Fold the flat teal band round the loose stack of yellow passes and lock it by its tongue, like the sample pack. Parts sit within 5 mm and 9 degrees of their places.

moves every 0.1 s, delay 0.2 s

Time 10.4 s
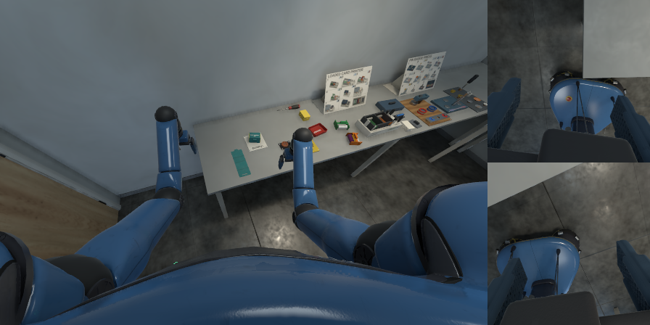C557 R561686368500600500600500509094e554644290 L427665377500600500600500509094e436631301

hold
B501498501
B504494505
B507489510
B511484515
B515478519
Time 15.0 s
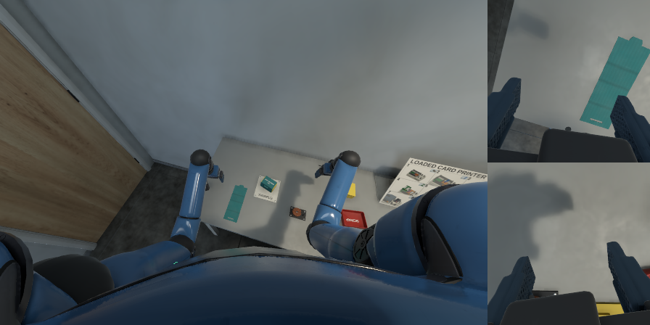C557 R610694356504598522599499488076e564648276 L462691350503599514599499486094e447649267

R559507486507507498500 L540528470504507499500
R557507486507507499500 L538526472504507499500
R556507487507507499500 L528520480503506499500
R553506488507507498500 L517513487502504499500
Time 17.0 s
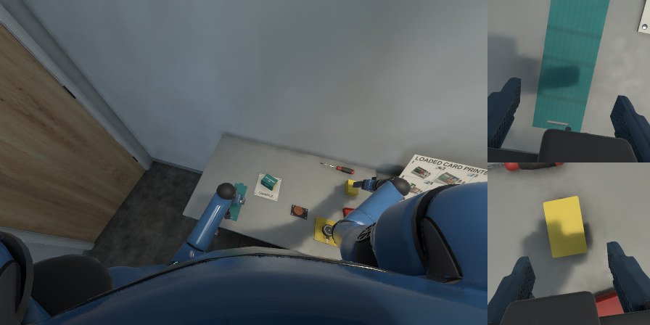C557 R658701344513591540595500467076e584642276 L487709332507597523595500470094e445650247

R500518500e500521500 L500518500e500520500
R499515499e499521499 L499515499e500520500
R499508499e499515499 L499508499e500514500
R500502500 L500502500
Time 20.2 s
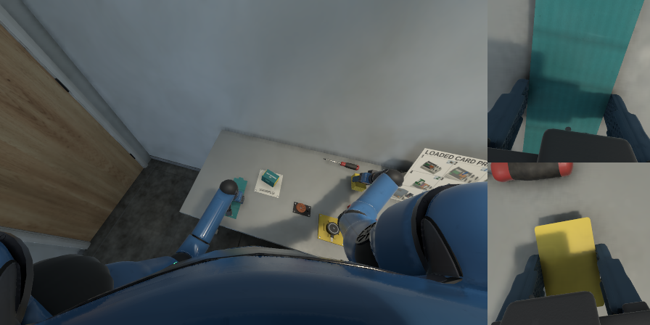C557 R659702354513591540595500469053e588638282 L487716334506598521595500470079e448651253

R456483495500485500500 L497490494532500491500
R447492494500482500500 L497491494531500491500
R441498494500480500500 L498492494526500492500
R439499493500479501500 L499494494520501494500
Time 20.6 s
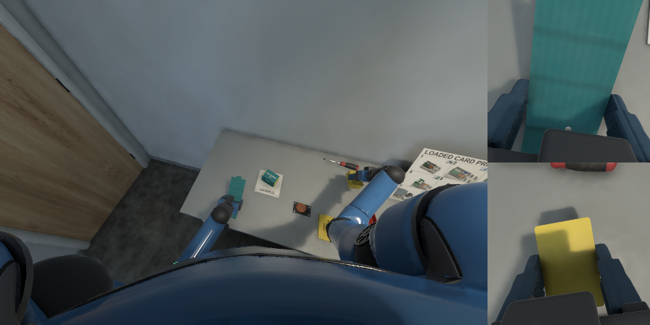C556 R646692353508591542599499483053e580644278 L486712333517580558595501470079e436650232

R439500492500479501500 L500497496
R440500492501479500500 L501500499499500500500
R442500493501480500500 L501503504487500504500
R444500493500481501500 L502506507478500507500
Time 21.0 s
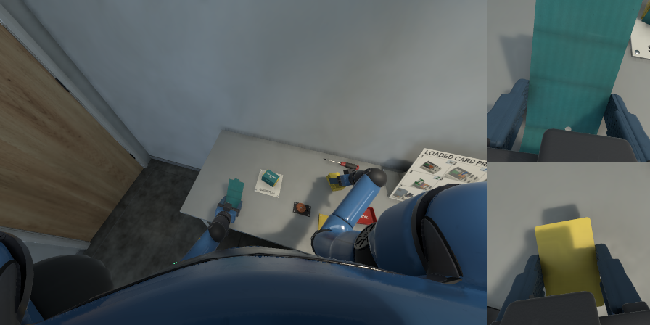C557 R617691349493591541598499518053e567649270 L486709330524559577595501470079e429648223

R443500492500480501500 L503510507470500509500
R441500492500480501500 L503512507464500510500
R439500492500480501500 L502513506463501511500
R439500492500479500500 L501513504465501511500
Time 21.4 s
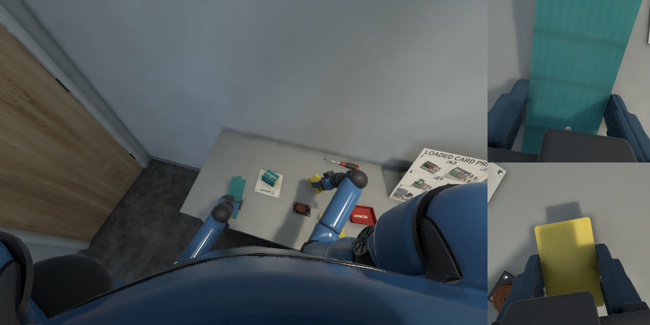C556 R591691346481591538589499546053e557651262 L486713333515585550596501470079e436651232

R441499491500479500500 L500510502472500509500
R444499491500481501500 L500506500481499506500
R456499492500485501500 L500502499490499504500
R471499495501490501500 L499501499496500502500
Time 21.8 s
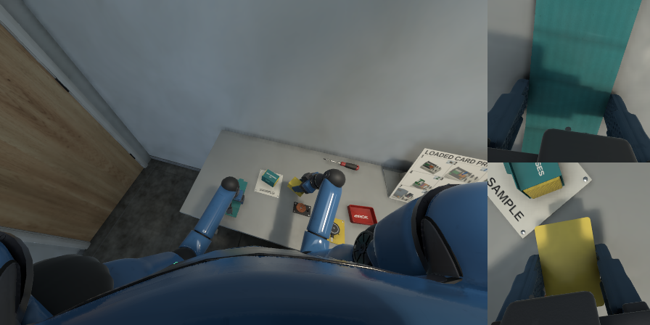C557 R565692342471591530571499571053e551652253 L487718334502600506595500469079e450651257

R485499497501494501500
R495499499 L500501499500500500500
L500501500
hold
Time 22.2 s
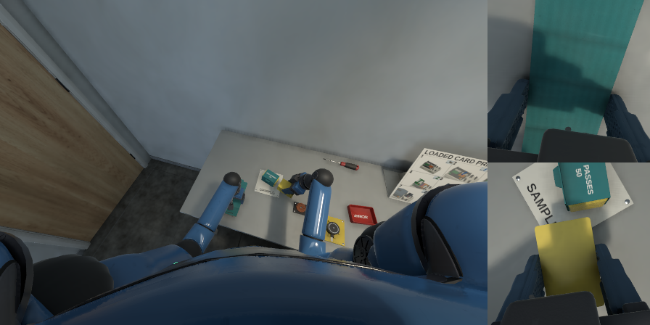C557 R554692341467591526561499579053e550652251 L487718335500600500595500469079e453649263

L500501500500500500515
hold
hold
hold
R499499500 L499500499
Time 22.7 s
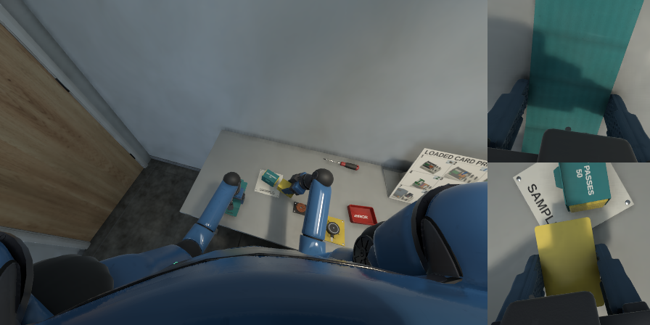C557 R554692341466591526561500579053e550652251 L487718335500600500595500469080e453649263

R492499499500499500500 L497494492504500499500
R482499497500497500500 L494487482508500498500
R465499494500495500500 L491486469514500496500
R450498491500492500500 L487489458520500494500
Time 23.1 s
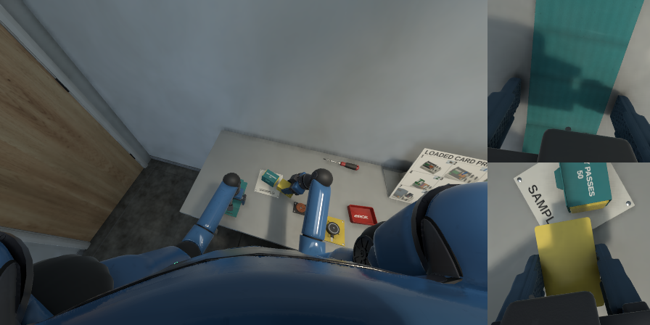C557 R553692341466591526560500580053e550652250 L486717333500600502595500469094e451650260

R442498490500490500500 L485494453524500493500
R439498490500490501500 L486499454525500492500
R440499491500490501500 L489503464521500493500
R441500492500490501500 L492506476515500495500
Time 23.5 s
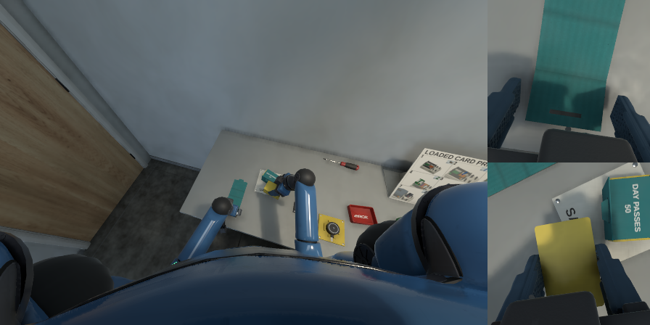C557 R536692339465591522553500585053e551651247 L482713319507597525595501470094e435650231

R443501493500491501500 L497506488508500497500
R445504493500492501500
R450510493500493501500
R457515493500495501500
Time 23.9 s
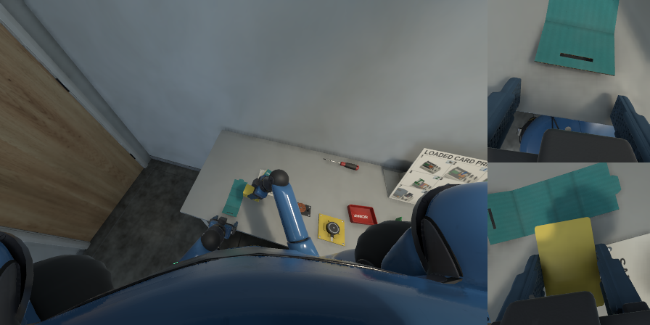C556 R510692335462591517540500592053e553652250 L478714306515586549595501470094e420644216

R469515494500497501500
R480511497 L499499499501500500500
R490505499500499500500
R497501500
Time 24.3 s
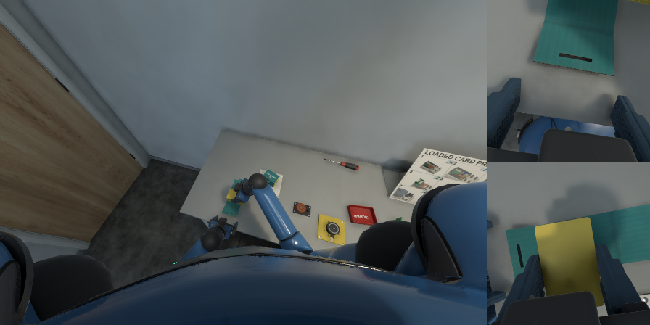C557 R489697332460591513531500595053e551652255 L478715305516585550595500470094e420644215

L501500500
hold
L500500500500500500460
R500503500 L500500501499500500460
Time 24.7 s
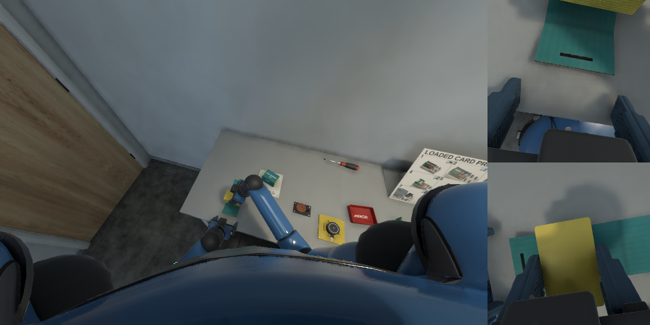C557 R485700332460591513530500595053e550652256 L478714305516585551595501470094e420643215

R500509500 L501500502499500500460
R500514501 L501500502499500500500
R500517501 L501500503498500501460
R500514501 L501500503498500501473
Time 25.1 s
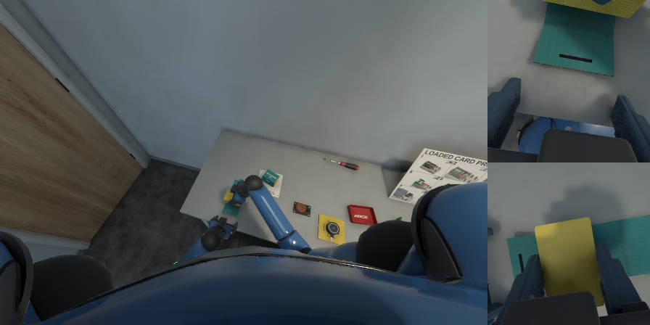C557 R485702332460591513530500595053e550652256 L478715306516585550595500470091e421644216

R500510500 L501501503
R500506500 L501501501499500500500
R500504500
L500499500
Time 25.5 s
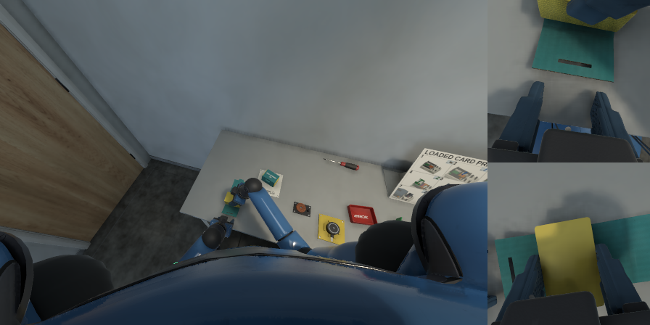C557 R485708332460591513530500595053e550652256 L478715306515586548595501470050e422645217

R501500499
hold
hold
R500501500500500500514
hold
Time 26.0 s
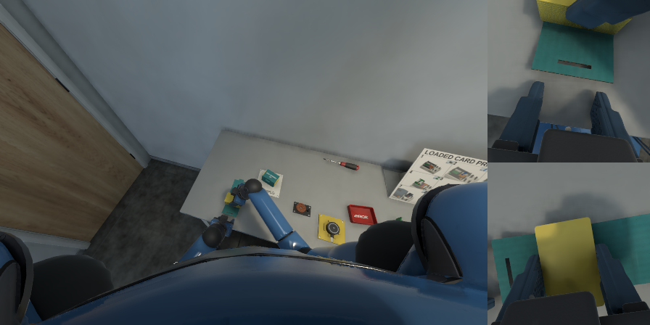C557 R485710332460591513530500595053e550652256 L478715307515587548595500470050e423645217

hold
hold
R500500500
hold
hold
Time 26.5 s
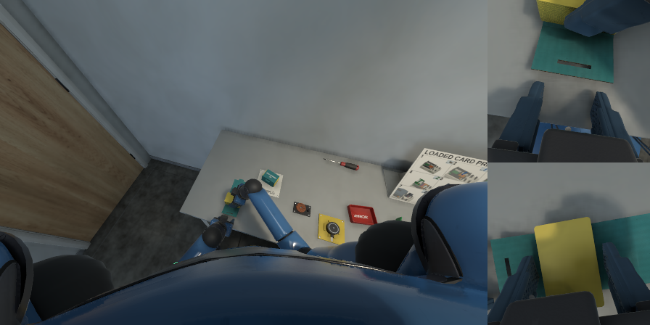C557 R485710332460591513530500595067e550652256 L478715307515587548595500470050e423645217

R500493500
R500486501500501500500
R502482506498508499500
R504482513495517498500
R506486519493525496500
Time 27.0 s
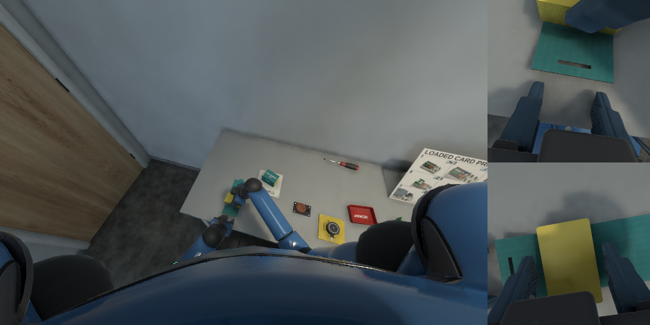C557 R485708332460591513530500595067e550652256 L478715307515587548595500470050e423645217

R507492523491530495500
R508495525491532495500
R508496525491533495500
R508498524491533495500
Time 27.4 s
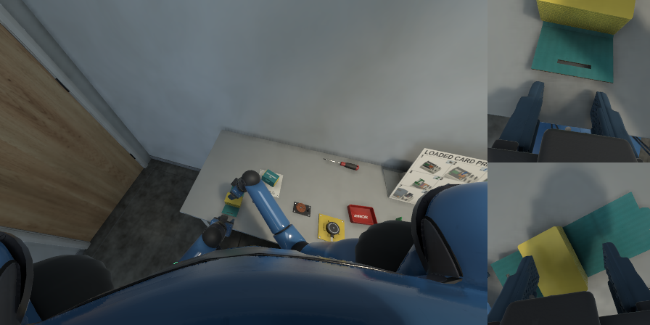C557 R488701340470594516562506578067e546651262 L478715307515587548595500470050e423645217

R508501523491533495500
R508506522491532495500
R508510522491532495500
R508512523491533495500
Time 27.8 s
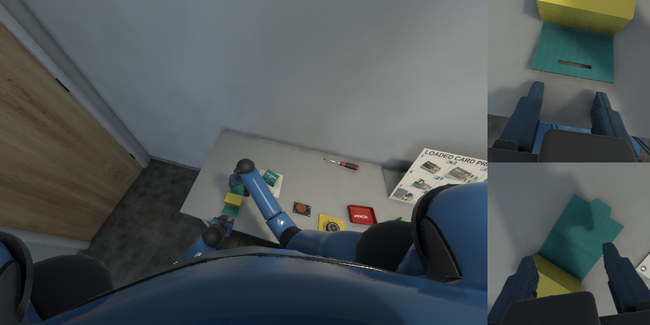C557 R492700351485598514592509537067e540649273 L478715307515587548595500470050e423645217

R507513522491532495500
R506511517493526496500
R504507512496518497500
R502503506498509499500
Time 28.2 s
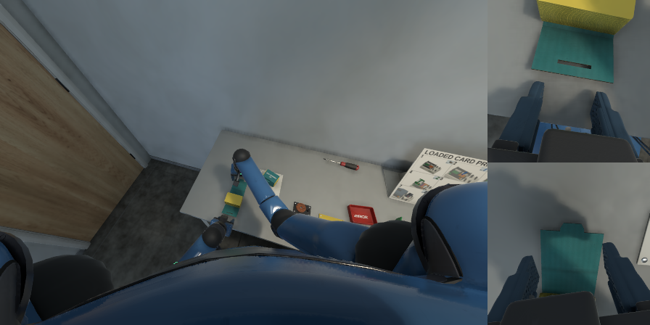C557 R495706361497600504599503487067e534643288 L478715307515587548595500470050e423645217

R501500501500503500500
hold
hold
hold
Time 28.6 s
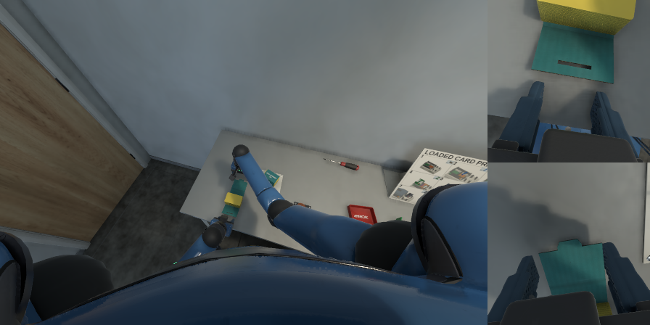C557 R497708364500600500595500470067e532641293 L478715307515587548595500470050e423645217

hold
R500505503500500500477 L500501500498500501500
R502511505 L500501501497500501500
R503516507 L501501502496500501500
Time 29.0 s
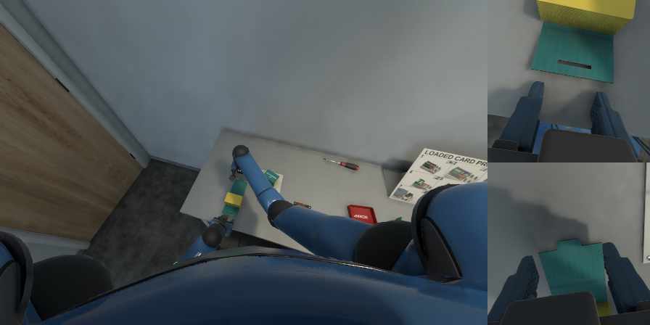C557 R497708364500600500595500470067e532641293 L478715307515587548595500470050e423645217

R502518508 L501501501495500501500
R501515505 L500501501496500501500
R501511501 L500501502496500501500
R500507499 L500501501495500502500
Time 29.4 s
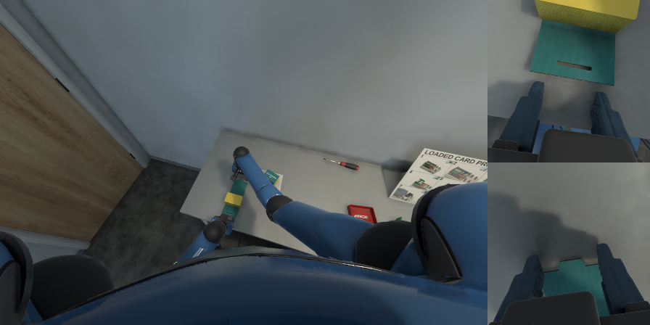C557 R497714367500600500595500470056e531639296 L479716307513590542595500470050e425646219

R500504499 L500500500496500502500
L501500500
L501500501499500500500
L500500501
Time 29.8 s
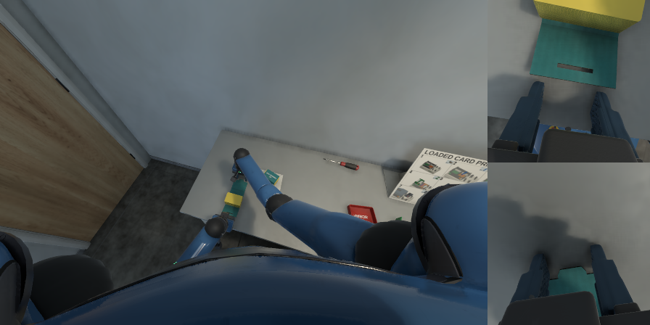C556 R497718368500600501595500470044e530638298 L479716308511592536595501470050e428647222

hold
R500502499500500500483
hold
hold
hold
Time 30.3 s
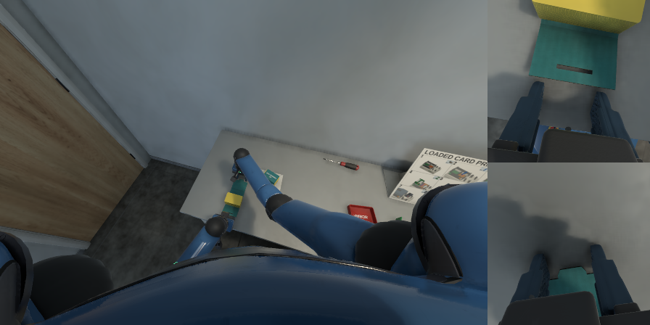C557 R497718367500600500595500470044e530638298 L479716308511593536595500470050e428647222

hold
R500502500500500500497
L500500501
R500499500 L502500506501500500500
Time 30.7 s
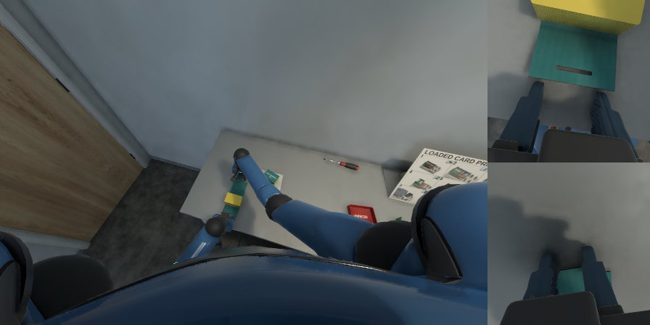C556 R497718367500600500595500470027e530638298 L479716308511593536595500470050e428647222

R500497500 L502499508
R500497501 L501499505
hold
hold
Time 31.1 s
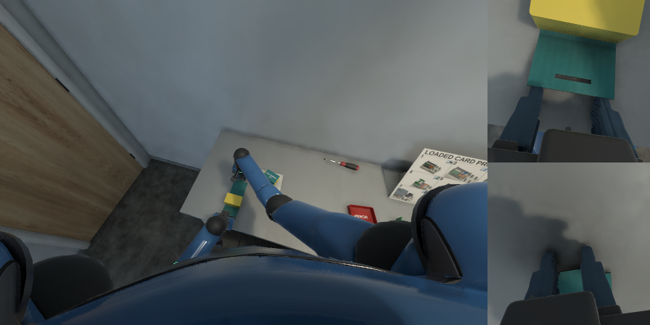C557 R497717367500600500595500470026e531638297 L479716310511592537595501470050e429648223

R500494498500500500518
R499488496
R498482494
R498478493
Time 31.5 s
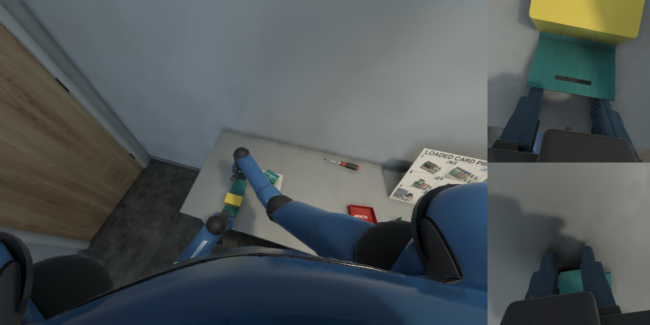C557 R497715367500600501595500470026e531638297 L479716310511592537595501470050e429648223

R498480495
R499486496499500500500
R500493498
R500498500
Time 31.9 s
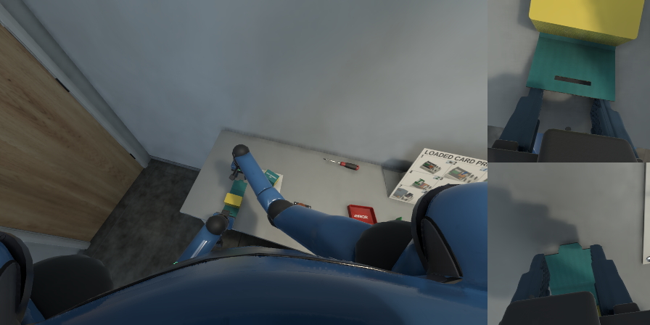C557 R497707365500600501595500470044e532641293 L479716310511592537595501470050e429648223

hold
hold
R500506502
R501514504
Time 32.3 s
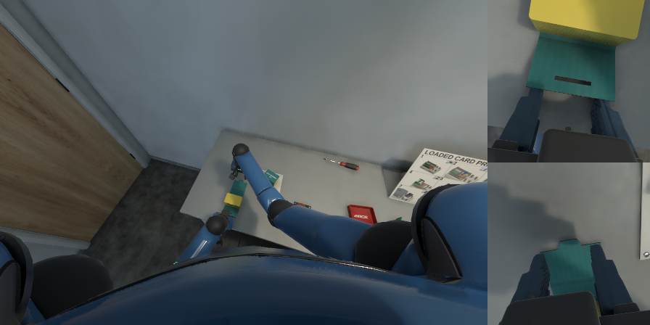C557 R497706364500600500595500470044e532641293 L479716310511592537595501470050e429648223

R502519505
R502522505
R501518503
R500512500
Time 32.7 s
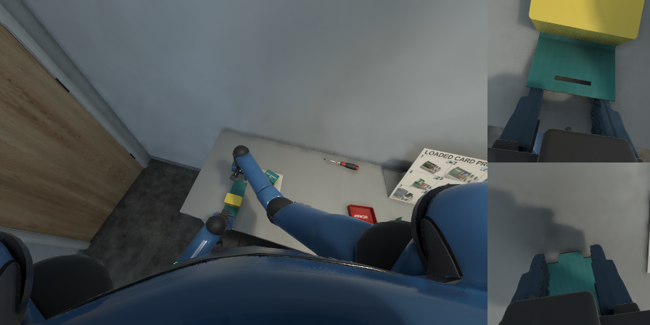C557 R497712366500600500595500470044e531639295 L479716310511592537595501470050e429648223

R500507499
R500505499
hold
hold
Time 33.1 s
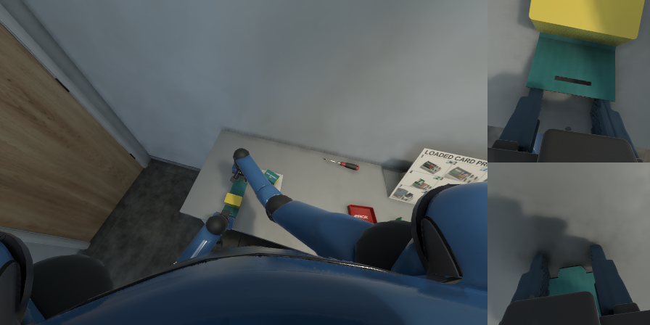C557 R497718366500600500595500470044e531638297 L479716310511592537595501470050e429648223

R500501500500501500483
hold
hold
hold
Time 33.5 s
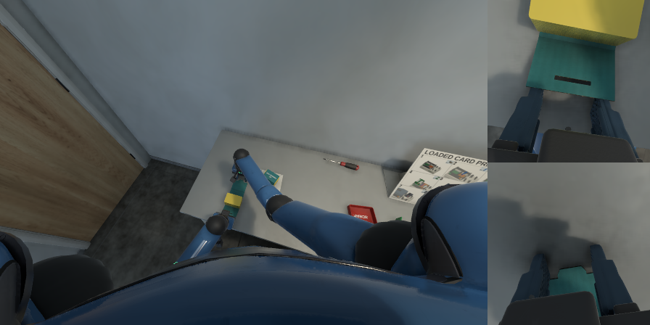C557 R497718366500600500595500469044e531638297 L479716310511592537595501470050e429648223

hold
hold
hold
R500498500
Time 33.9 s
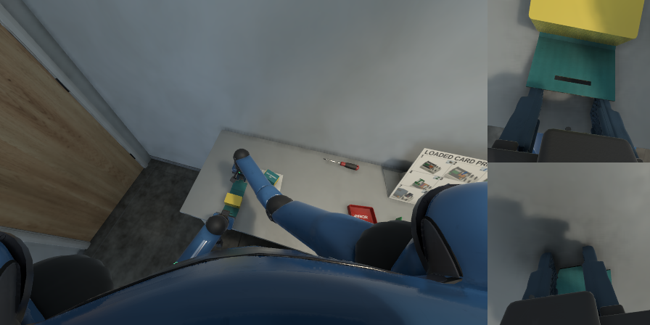C557 R497718366500600500595500469029e531638297 L479716310511592537595501470050e429648223

R500494499 L499499500501500499500
R499487499 L500497501504500498500
R499483497 L500495502508500497500
R499480495 L501493503510501497500
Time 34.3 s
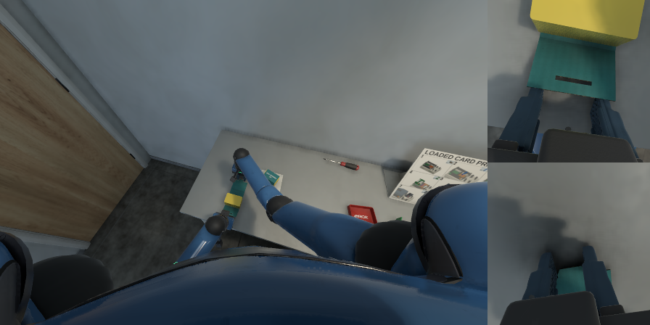C557 R497716366500600500595500469029e531639296 L479716310512592538595500470050e429648222

R498478493 L502492504511501497500
R497477490 L502493505511500497500
R496477488 L502494506510500497500
R496481487 L501495505509500497500
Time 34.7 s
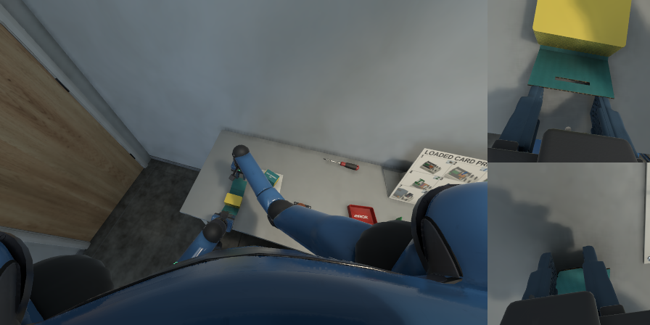C557 R496707364500600500595500469030e532641293 L480713312516584551595500469050e426646219

R496485488 L501496504507500498500
R498491492 L501498502504500499500
hold
hold
